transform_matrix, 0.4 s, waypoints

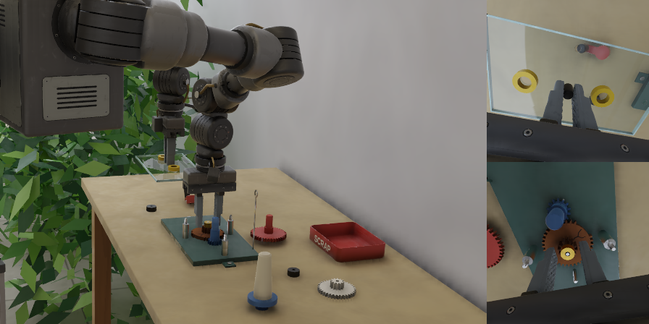R 433 13 48, 0 0 -100, -97 24 0, 32. L 499 313 109, 0 0 -100, -25 -97 0, 13. Base. Camera -437 -1348 627, 56 79 -26, 82 -56 5
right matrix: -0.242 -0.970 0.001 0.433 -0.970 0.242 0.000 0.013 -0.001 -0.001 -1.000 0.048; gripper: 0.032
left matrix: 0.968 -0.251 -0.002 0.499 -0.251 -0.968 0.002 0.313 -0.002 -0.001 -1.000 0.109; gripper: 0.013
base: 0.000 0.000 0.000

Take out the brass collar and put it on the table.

right matrix: -0.244 -0.970 0.002 0.433 -0.970 0.244 -0.002 0.013 0.001 -0.002 -1.000 0.047; gripper: 0.000
left matrix: 0.968 -0.250 0.000 0.499 -0.250 -0.968 0.000 0.313 0.000 0.000 -1.000 0.109; gripper: 0.000
